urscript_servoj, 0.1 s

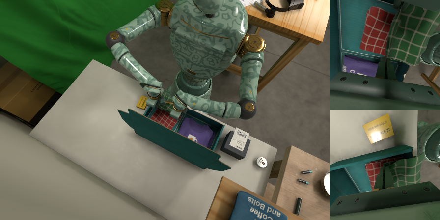R joints 103 26 -104 103 117 -88 12, 472 -79 876, -1 5 -100, -100 0 1, 2. L joints 91 23 -88 100 114 -104 21, 472 50 878, -1 -6 -100, -100 -1 1, 3. Torso joints 267. Base. Camera 856 164 1864, -35 -17 -92, -48 88 2
servoj([1.7985, 0.4571, -1.8174, 1.7903, 2.0333, -1.5409, 0.2027]) # right
rq_move(249) # right
servoj([1.5808, 0.4006, -1.5421, 1.7499, 1.9946, -1.8222, 0.3643]) # left
rq_move(249) # left
set_torso([0.267])
set_base([0.000, 0.000, 0.0000])

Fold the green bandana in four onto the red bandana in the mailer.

servoj([1.7720, 0.4397, -1.8114, 1.7145, 2.0238, -1.5400, 0.1499]) # right
rq_move(251) # right
servoj([1.5601, 0.3838, -1.5336, 1.6770, 1.9705, -1.8154, 0.3052]) # left
rq_move(251) # left
set_base([0.000, 0.000, -0.0001])
